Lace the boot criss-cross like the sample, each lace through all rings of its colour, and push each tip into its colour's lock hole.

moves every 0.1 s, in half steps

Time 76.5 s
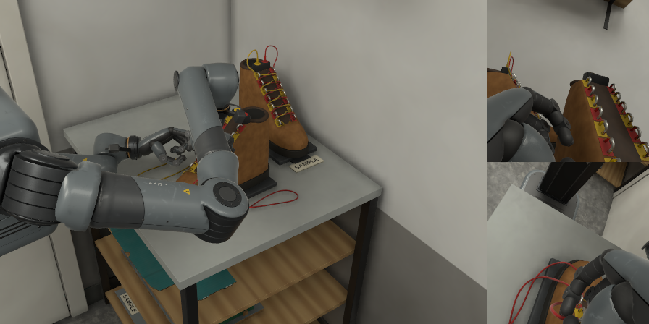C535 R489696528544586525416550478000t516538607i524551609m506544563r487542557e488660439 L466712557583537459444557439003t517467608i525439609m506456575r487460567e329698536

R550482477
R535488483
R506502492
R474516504 L500500500
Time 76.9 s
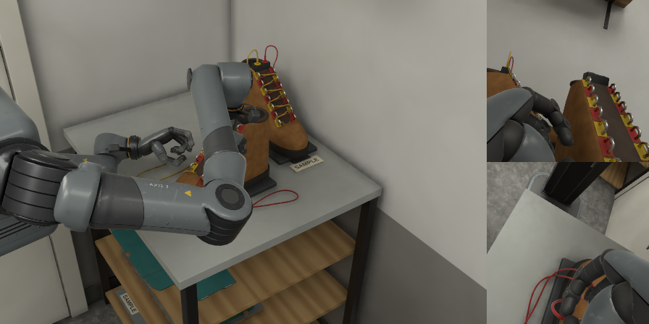C535 R495694524544586525416549478000t516538607i524551610m506544563r487542557e490658436 L466712557583537459444557439003t517467608i525439609m506456575r487460567e329698536

R451526512
R442532514
R442534516
R447530521
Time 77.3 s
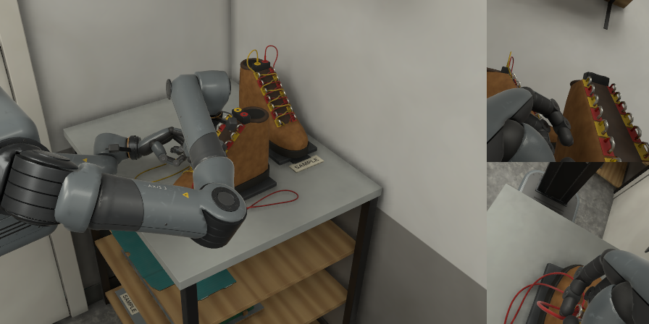C535 R483701528544586525416550478000t516538607i524551610m506544563r487542557e487662438 L466712557583537459444557439003t517467608i525439609m506456575r487460567e329698536

R455526527
R463522536
R470518538
R476514537
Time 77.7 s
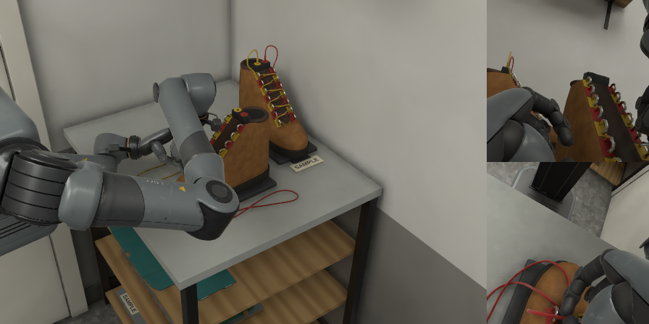C535 R475706535545586524416550477000t516538607i524551610m506544563r487542557e484664445 L466712557583537459444557439003t517467608i525439609m506456575r487460567e329698536

R486512528
R494510516
R499506506
hold
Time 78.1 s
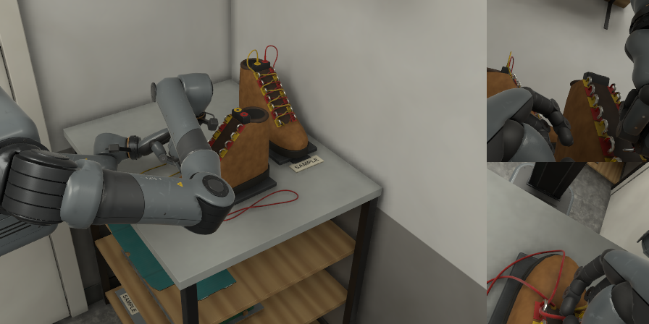C535 R474708539544586524416550478000t516538607i524551610m506544563r487542557e482665449 L466712557583537459444557439003t517467608i525439609m506456575r487460567e329698536

hold
hold
hold
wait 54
R502500501
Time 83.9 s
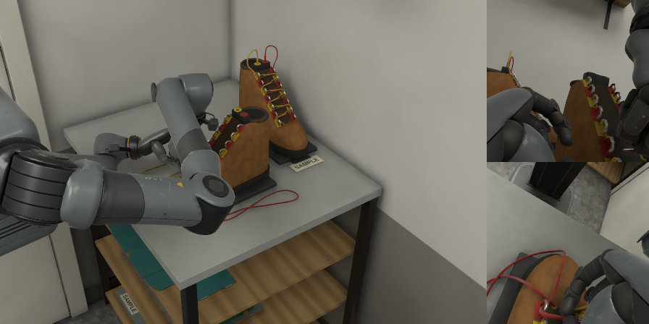C535 R474708539544586525416550478000t516538607i524551610m506544563r487542557e482665449 L466712557583537459444557439003t517467608i525439609m506456575r487460567e329698536

R505500505502500501500
R505498505
R507498504502500501500
R507500504
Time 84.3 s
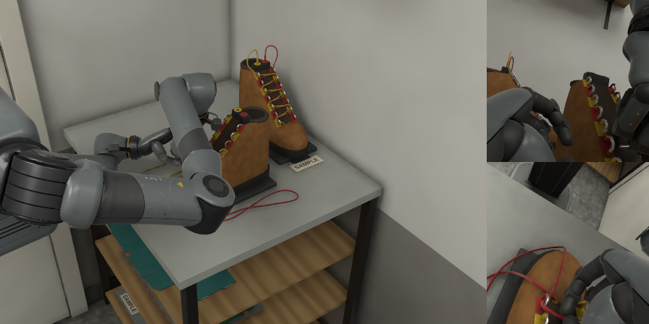C535 R476708540544586526416549478000t516538607i524551610m506544563r487542557e482665449 L466712557583537459444557439003t517467608i525439609m506456575r487460567e329698536

R507500504
R506498507
R506496507
R507498504502498501500
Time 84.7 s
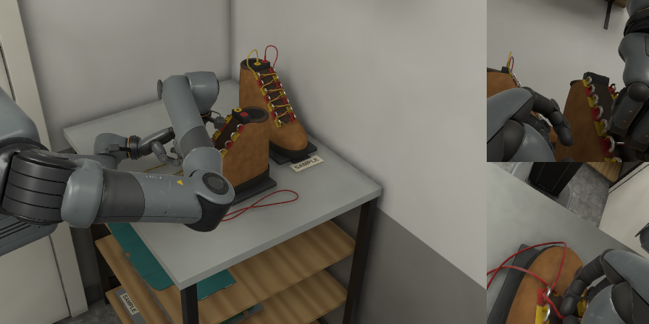C535 R477707541543586526416549478000t516538607i524551610m506544563r487542557e482664450 L466712557583537459444557439003t517467608i525439609m506456575r487460567e329698536

R507502502
R502502501500500500500
R499500502
R497500505
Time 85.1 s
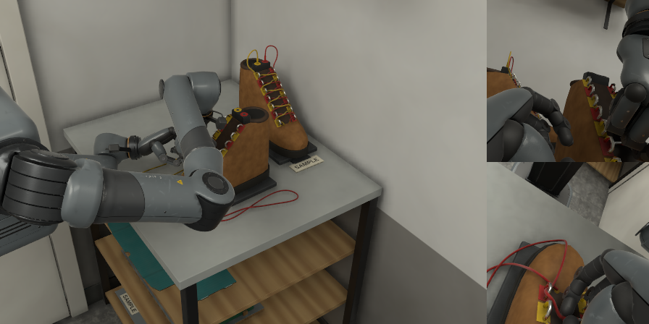C535 R477708542543586527416549478000t516538607i524551610m506544563r487542557e482664450 L466712557583537459444557439003t517467608i525439609m506456575r487460567e329698536

R495502505 L498500500498500500500
R493500506
R494500508
R494500508
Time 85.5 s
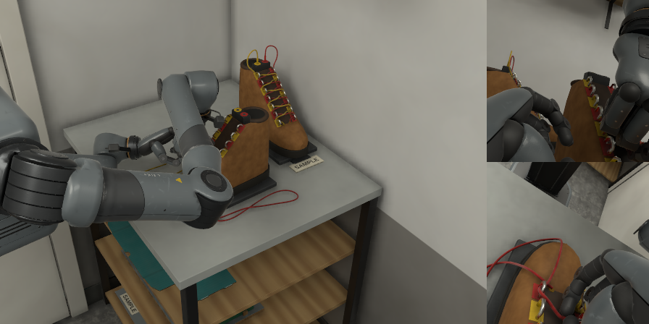C535 R476708543543586527416549478000t516538607i524551610m506544563r487542557e481664452 L465712557583537458444556439003t517467608i525439609m506456575r487460567e329697536

R494500508
R494500508
R494500508
R494500508
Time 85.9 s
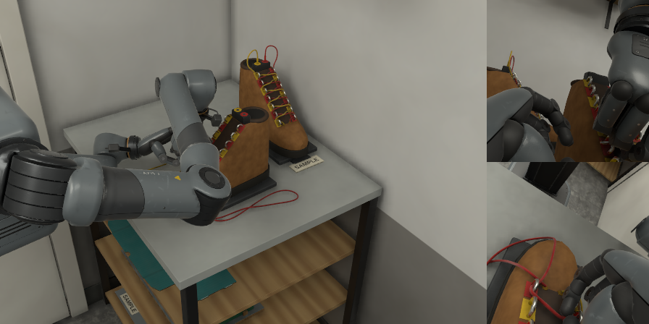C535 R475708545543586527416549478000t516538607i524551610m506544563r487542557e480663454 L465712557583537458444556439003t517467608i525439609m506456575r487460567e329697536

R493500506
R495500505
R499500502
hold
hold
